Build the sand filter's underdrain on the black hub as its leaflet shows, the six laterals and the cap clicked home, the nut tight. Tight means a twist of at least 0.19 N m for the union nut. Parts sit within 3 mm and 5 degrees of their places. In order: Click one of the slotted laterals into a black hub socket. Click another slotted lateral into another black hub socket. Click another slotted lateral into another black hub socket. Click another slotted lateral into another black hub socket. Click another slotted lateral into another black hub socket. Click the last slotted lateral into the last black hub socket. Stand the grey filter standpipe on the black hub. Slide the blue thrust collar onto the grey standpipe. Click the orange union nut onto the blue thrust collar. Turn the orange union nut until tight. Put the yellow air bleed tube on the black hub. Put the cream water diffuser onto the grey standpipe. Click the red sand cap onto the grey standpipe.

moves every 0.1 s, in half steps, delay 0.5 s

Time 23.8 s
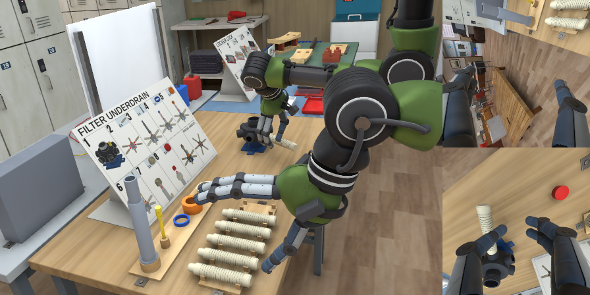C527 R527625496494600500429496430031t500476645i512524646m488524646e595564447 L499588356419556518555583488126t500575645i512426647m488426647e619548331

R445518338491470508500
R448516348491476508500
R457514377492484507500
R469510409494490506500
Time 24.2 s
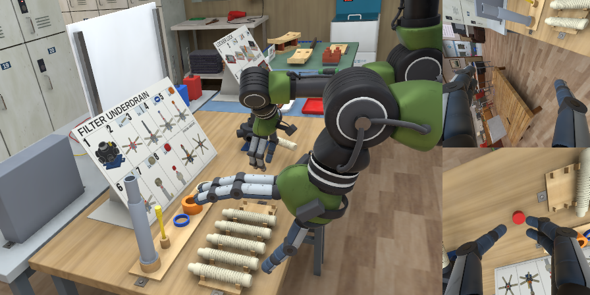C527 R517628470489599498445492417031t500475645i512524646m488524646e599564448 L499588356419556518555583488126t500575645i512426647m488426647e619548331

R482506448
R491502473
hold
hold
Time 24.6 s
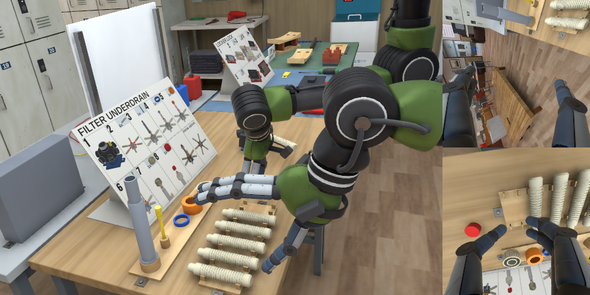C527 R509631445486599492460487409031t500475645i512524646m488524646e594564450 L499588356419556518555583488126t500575645i512426647m488426647e619548331

hold
hold
hold
R500506500
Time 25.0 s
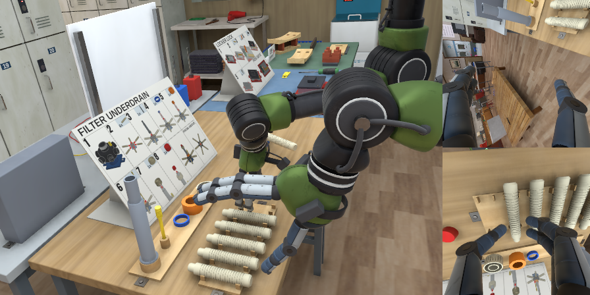C527 R505632436485598490463485408031t500475645i512524646m488524646e590564449 L499588356419556518555583488126t500575645i512426647m488426647e619548331

R500514500
R498526501
R498534501
R500540500
R500540500
R502532499
R502524499
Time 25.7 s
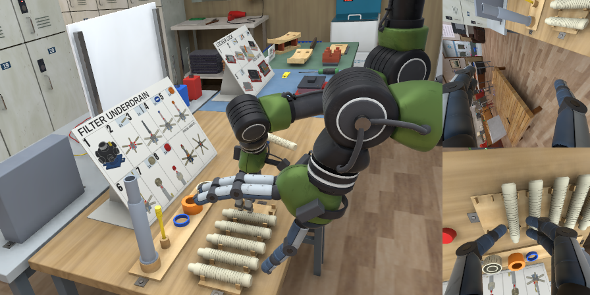C527 R505633435484598490463485408031t500475645i512524646m488524646e589564449 L499588356419556518555583488126t500575645i512426647m488426647e619548331

hold
hold
R501502502
hold
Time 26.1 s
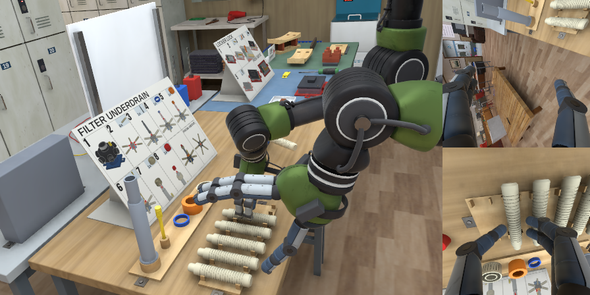C527 R505639435485598490463485408031t500475645i512524646m488524646e588564448 L499588356419556518555583488126t500575645i512426647m488426647e619548331

hold
hold
Rt500499500
hold
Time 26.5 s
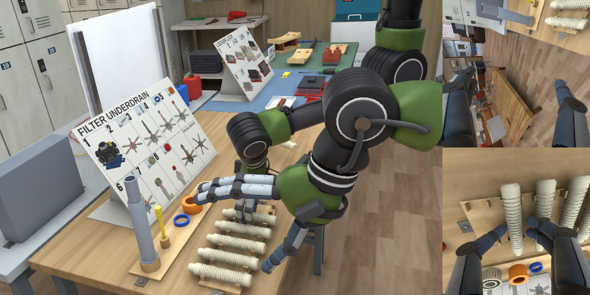C527 R505642435484598490463485408031t500475645i512524646m488524646e588564448 L499588356419556518555583488126t500575645i512426647m488426647e619548331

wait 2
Rt500504500i500496500m500496500
hold
Rt500504500m500496500
Rt500504500i500496500m500496500
Rt500504500i500496500m500496500
Rt500499500i500496500m500496500
Rt500504498i500497499m500497499
Rt500514495i500491497m500491497
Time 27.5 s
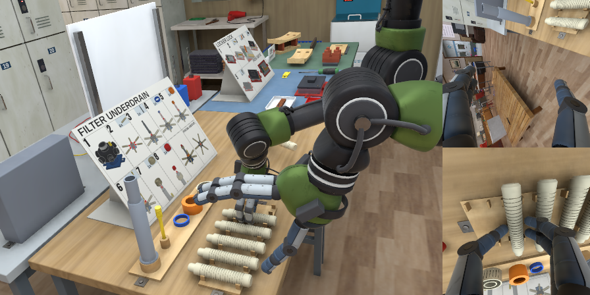C527 R505642436484598490463485408025t500478645i512521646m488521646e588564448 L499588356419556518555583488126t500575645i512426647m488426647e619548331

Rt500523490i500485494m500485494
Rt500523489i500483493m500483493
R501496502t500523490i500482493m500482493
R500490500t500522490
R501478502498502501500
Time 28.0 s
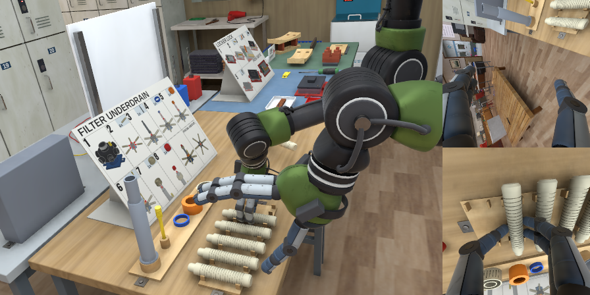C527 R505642435484598490463485408022t500479645i512518647m488518647e588564448 L499588356419556518555583488126t500575645i512426647m488426647e619548331

R501464506498506501500
R502460524496518505500
R502462547493536511500
R501472575491554517500
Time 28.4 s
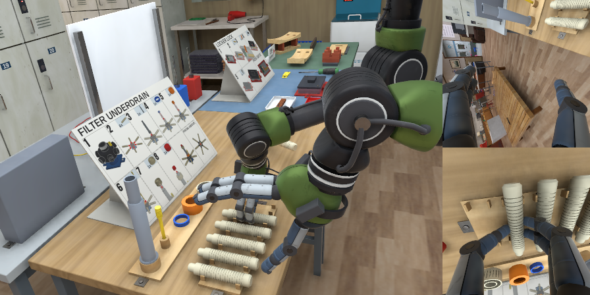C527 R505642436484598490463485408018t500483644i512518646m488518646e588564448 L499588356419556518555583488126t500575645i512426647m488426647e619548331

R504480599489570520500
R503486618488582523500
R504490631488588523500
R503490639490590522500
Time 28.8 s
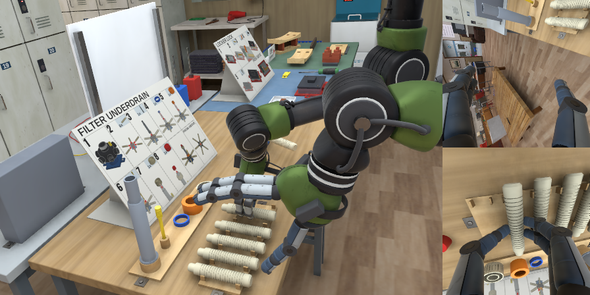C527 R505638437483598489460483410018t500483644i512518646m488518646e589564449 L499588356419556518555583488126t500575645i512426647m488426647e619548331

R502490641491590521500
R502490644493590520500
R500490645494592522500
R501492642493590520500
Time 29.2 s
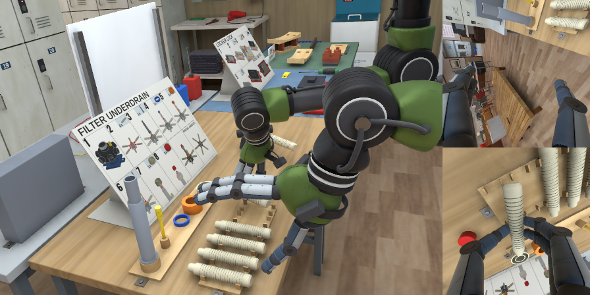C527 R505634451470595491434473430018t500483644i512518646m488518646e595564450 L499588356419556518555583488126t500575645i512426647m488426647e619548331

R501494635493588520500
R502498621494578517500
R504504599495562515500t500521491i500481492m500481492
R507510572496542509500
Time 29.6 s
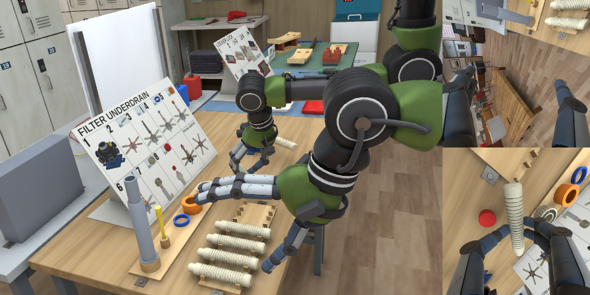C527 R504632473457590504413460471018t500483644i512518646m488518646e596564448 L499588356419556518555583488126t500575645i512426647m488426647e619548331

R508512546499524505500
R507510524
hold
hold
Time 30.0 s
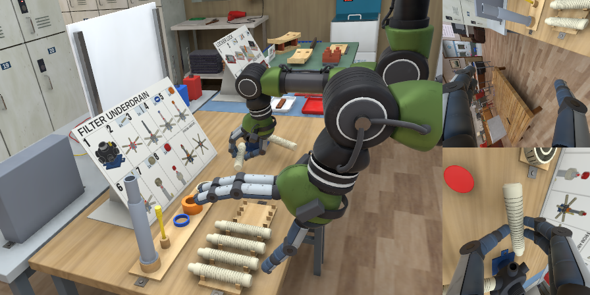C527 R504631496454586522415450516018t500483644i512518646m488518646e592564449 L499588356419556518555583488126t500575645i512426647m488426647e619548331

R501500502
hold
hold
hold
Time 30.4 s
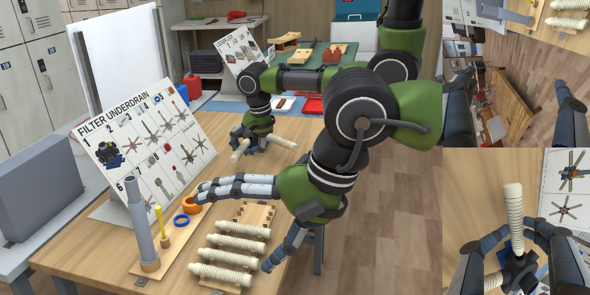C527 R505633506455585529421447532018t500482644i512518646m488518646e589564450 L499588356419556518555583488126t500575645i512426647m488426647e619548331

hold
hold
hold
R501496497
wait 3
R503498501
R503498505
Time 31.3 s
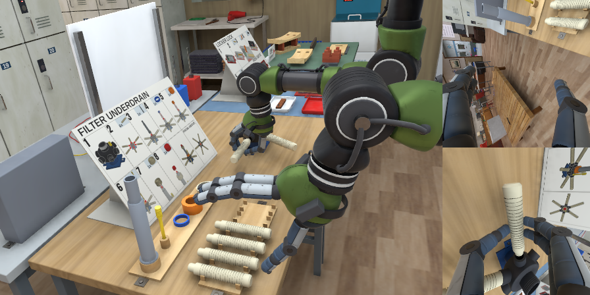C527 R505633506455584529421447532018t500482644i512518646m488518646e589564451 L499588356419556518555583488126t500575645i512426647m488426647e619548331

R505498509
R507498512
R509498516
R507498517
R506498515
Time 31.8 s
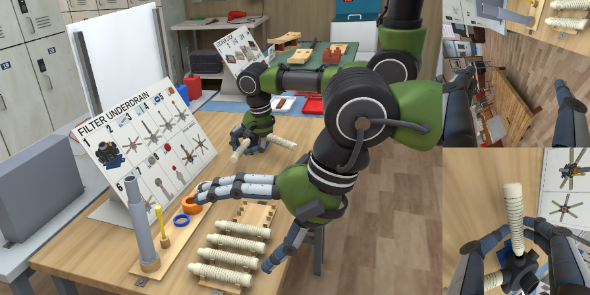C527 R505633506455584529421447532018t500482644i512518646m488518646e589564450 L499588356419556518555583488126t500575645i512426647m488426647e619548331

R506498510
hold
hold
hold
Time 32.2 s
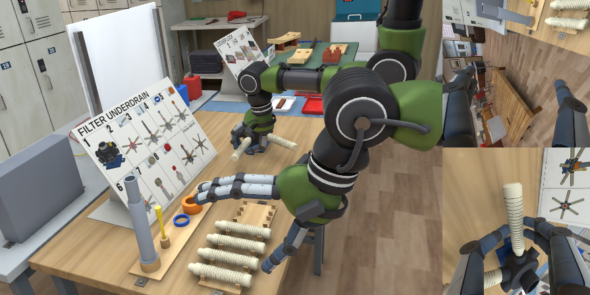C527 R506633508455584529421447532018t500482644i512518646m488518646e589564451 L499588356419556518555583488126t500575645i512426647m488426647e619548331

Rt500520492
hold
hold
R503500505
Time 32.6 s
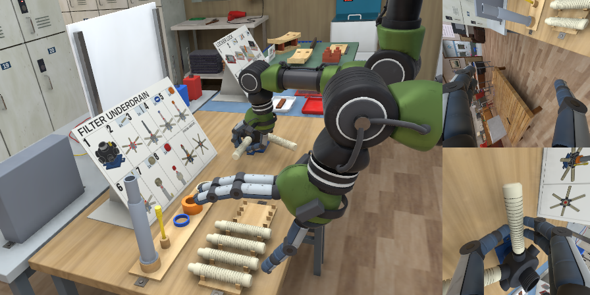C527 R507633510455584529421447532018t500482644i512518646m488518646e588564451 L499588356419556518555583488126t500575645i512426647m488426647e619548331

R506500510
R507500517
R509498520
R510498522
R511498524
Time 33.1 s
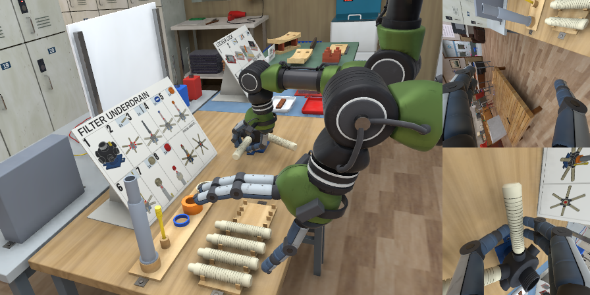C527 R507633510455584529421447532018t500482644i512518646m488517646e588564451 L499588356419556518555583488126t500575645i512426647m488426647e619548331

R509498525
R507498521t500523489i500483493m500483493
R504498511
R501498502
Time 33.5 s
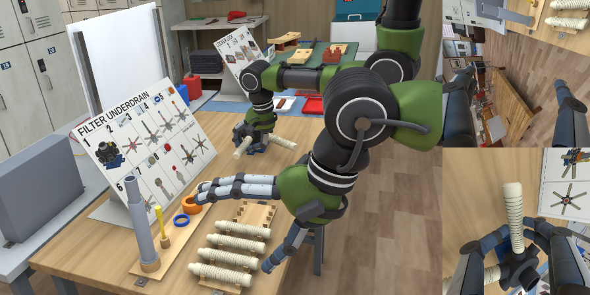C527 R507633511455585529421447532018t500482644i512518646m488517646e588564451 L499588356419556518555583488126t500575645i512426647m488426647e619548331

R498498497
R498498492
R499498494
hold
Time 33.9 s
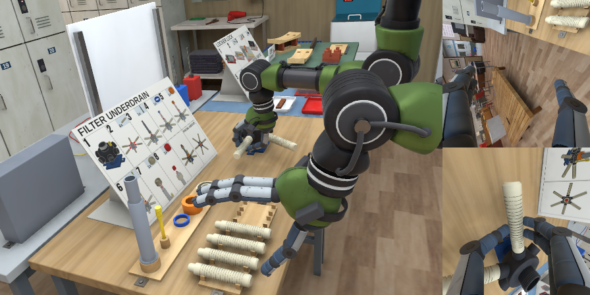C527 R508633511455585528421447532018t500482644i512518646m488517646e588564451 L499588355419556518555583488126t500575645i512426647m488426647e619548331

hold
hold
hold
R500498500t500517493i500487495m500487495
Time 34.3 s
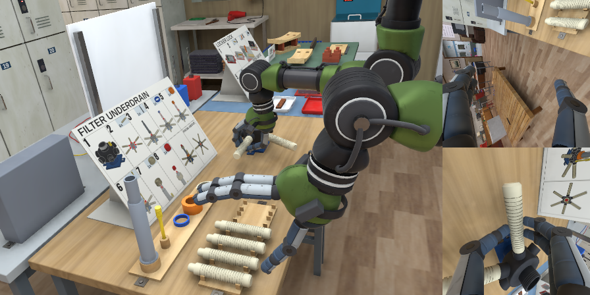C527 R507633511455584529421447532018t500482644i512518646m488517646e588564451 L499588356419556518555583488126t500575645i512426647m488426647e619548331

R502498503t500506498i500495499m500495499
R502498503t500499500i500501500m500501500
Rt500498500i500502500m500502500
Rt500497500i500503500m500503500
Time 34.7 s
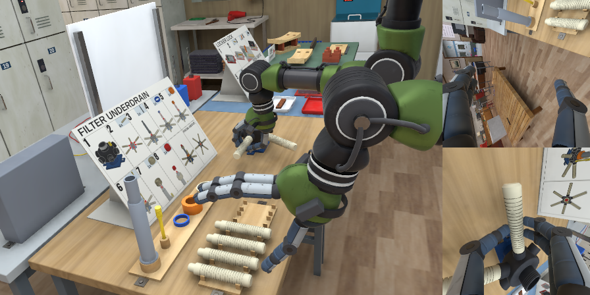C527 R507633511455584530421447532018t500482644i512518646m488517646e588564451 L499588356419556518555583488126t500575645i512426647m488426647e619548331

Ri500503500m500503500
hold
hold
hold
R505492497t500499500i500501500m500501500
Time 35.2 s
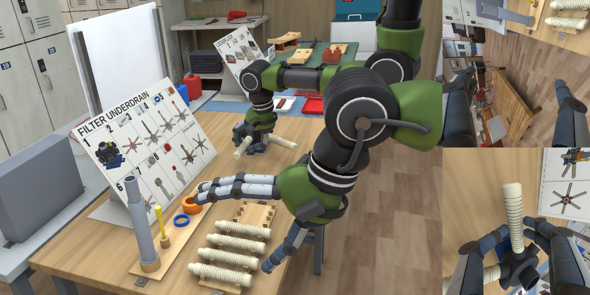C527 R507633511455584529421447532022t500480645i512519646m488519646e588564451 L499588356419556518555583488126t500575645i512426647m488426647e619548331

R508484493t500498500m500502500
R512468484502496499500t500498501i500501500
R512456472502488496500t500498501i500501500
R506456441503472494500
